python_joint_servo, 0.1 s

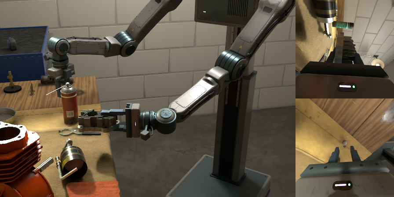R joints 33 28 68 24 -103 -100, 636 -508 86, 0 0 -100, -100 0 0, 36. L joints 43 -16 29 93 -48 -22, 789 -143 125, 49 -87 -1, 1 -1 100, 46. Torso joints 888. Camera 1632 598 709, -76 -51 -41, -56 83 -1
right.servo_j([0.577, 0.493, 1.190, 0.418, -1.799, -1.749])
right.gripper.move(0.036)
left.servo_j([0.751, -0.277, 0.513, 1.617, -0.838, -0.378])
left.gripper.move(0.046)
torso.move(0.888)

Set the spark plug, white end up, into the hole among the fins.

right.servo_j([0.568, 0.482, 1.143, 0.412, -1.753, -1.763])
left.servo_j([0.747, -0.278, 0.520, 1.620, -0.840, -0.379])
left.gripper.move(0.036)
